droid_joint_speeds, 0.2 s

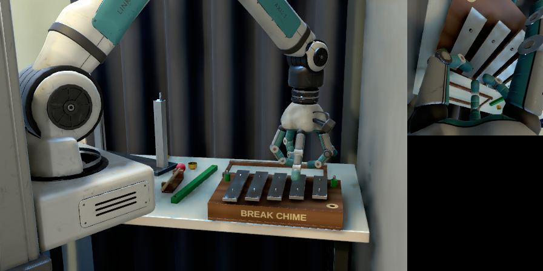R joints 8 34 98 2 49 -112, 607 -72 95, -1 3 -100, -21 98 3, 29, tips 0 -22 133, 111 -36 130, 13 19 133, -13 19 133, -109 -35 133. Torso joints 628. Base. Camera -286 -704 448, 66 71 -25, 73 -69 -2

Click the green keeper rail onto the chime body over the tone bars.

[-0.25, -0.13, 0.19, 0.03, -0.04, 1.59, 0.86, 0.000, 0.014, -0.010, -0.005, 0.006, 0.006, -0.006, -0.011, -0.011, 0.006, -0.015, -0.010, 0.000, 0.000, 0.000, 0.000, 0.000, 0.000, 0.00]
